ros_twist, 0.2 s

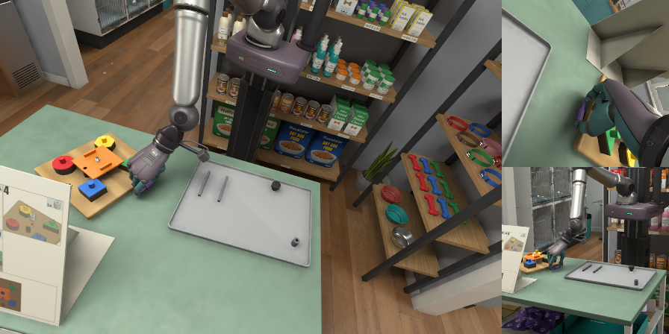R 645 -78 16, -3 -26 -97, 99 -13 0, 28, tips 15 17 125, 15 77 125, 7 43 71, -10 40 63, -21 39 57. Base. Camera 997 253 633, -69 -11 -72, -36 91 21

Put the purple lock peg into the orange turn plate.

twist: {linear: {x: 0.001, y: 0.056, z: 0.015}, angular: {x: 0.00, y: 0.00, z: 0.11}}
gripper: {position: 0.013}
thumb: {thumb_x: 0.000, thumb_y: 0.000, thumb_z: 0.000}
index: {index_x: 0.002, index_y: -0.005, index_z: -0.002}
middle: {middle_x: 0.000, middle_y: 0.000, middle_z: -0.010}
ring: {ring_x: 0.000, ring_y: 0.000, ring_z: -0.009}
little: {little_x: -0.002, little_y: 0.000, little_z: -0.006}
cmd_vel: {linear: {x: 0.000, y: 0.000}, angular: {z: 0.00}}
